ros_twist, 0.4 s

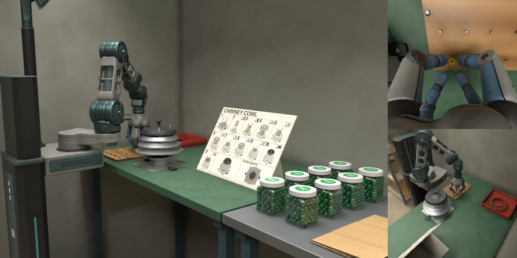R 402 19 58, 0 -1 -100, 73 68 0, 31, tips 0 -26 157, 25 0 157, 0 25 157, -25 0 158. Base. Camera -610 -1707 437, 61 78 -15, 78 -62 -1

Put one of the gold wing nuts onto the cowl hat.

twist: {linear: {x: -0.002, y: -0.002, z: -0.048}, angular: {x: 0.02, y: -0.01, z: -0.09}}
gripper: {position: 0.027}
thumb: {thumb_x: 0.000, thumb_y: 0.005, thumb_z: -0.004}
index: {index_x: -0.012, index_y: 0.000, index_z: -0.005}
middle: {middle_x: 0.000, middle_y: -0.012, middle_z: -0.005}
ring: {ring_x: 0.013, ring_y: 0.000, ring_z: -0.005}
cmd_vel: {linear: {x: 0.000, y: 0.000}, angular: {z: 0.000}}
